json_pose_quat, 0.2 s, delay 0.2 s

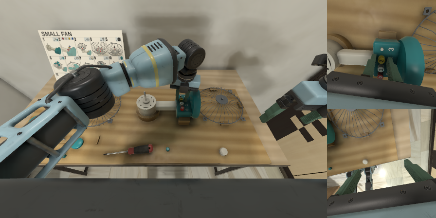R 374 -351 225, 1 0 -100, -2 -100 0, 110. L 554 -82 105, 0 0 -100, -17 -99 0, 28. Base. Head 0 55. Camera 202 0 514, 58 0 -82, 0 -100 0
{"right": {"position": [0.374, -0.351, 0.225], "rotation": [0.001, -1.000, 0.012, -0.004], "gripper": 0.110}, "left": {"position": [0.554, -0.082, 0.105], "rotation": [0.002, -0.996, 0.086, 0.002], "gripper": 0.028}, "base": [0.000, 0.000, 0.000], "head": [0.001, 0.954]}

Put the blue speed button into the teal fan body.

{"left": {"position": [0.549, -0.062, 0.171], "rotation": [0.002, -0.997, 0.078, 0.002], "gripper": 0.033}}
